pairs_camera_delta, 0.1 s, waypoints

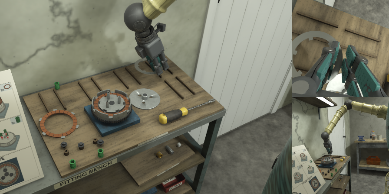R 49 -110 1142, 31 56 77, 55 55 -63, 17. Base. Camera 747, 6 -76 -65

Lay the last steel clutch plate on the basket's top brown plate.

position x=-35 y=+23 z=-65 rotation rx=+1.1 ry=-0.3 rz=+1.3 grip=-7 | base forward=+0 left=+0 turn_left=+0.0
